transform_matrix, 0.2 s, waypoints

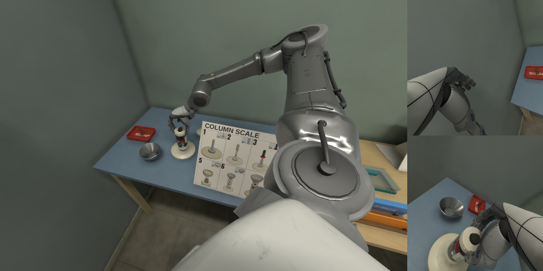R 582 -284 157, 0 1 -100, 88 47 0, 49, tips 13 18 134, 27 82 136, 8 83 135, -11 46 60. L 642 206 473, 0 0 -100, -100 0 0, 104, tips 9 10 133, 25 -112 135, 6 -113 135, -11 -113 131. Base. Head -39 44. Camera 119 -53 612, 55 -46 -70, -64 -77 0
right matrix: -0.472 0.882 -0.004 0.582 0.882 0.472 0.006 -0.284 0.007 0.000 -1.000 0.157; gripper: 0.049; thumb: 0.013 0.018 0.134; index: 0.027 0.082 0.136; middle: 0.008 0.083 0.135; ring: -0.011 0.046 0.060
left matrix: 0.000 -1.000 -0.002 0.642 -1.000 0.000 0.001 0.206 -0.001 0.002 -1.000 0.473; gripper: 0.104; thumb: 0.009 0.010 0.133; index: 0.025 -0.112 0.135; middle: 0.006 -0.113 0.135; ring: -0.011 -0.113 0.131
base: 0.000 0.000 0.000
head: -0.689 0.768

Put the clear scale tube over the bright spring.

right matrix: -0.472 0.882 -0.004 0.584 0.882 0.472 0.006 -0.286 0.007 -0.001 -1.000 0.149; gripper: 0.034; thumb: 0.018 0.067 0.116; index: 0.023 0.056 0.129; middle: 0.007 0.057 0.126
left matrix: 0.000 -1.000 -0.001 0.642 -1.000 0.000 0.000 0.206 0.000 0.001 -1.000 0.473
head: -0.686 0.767
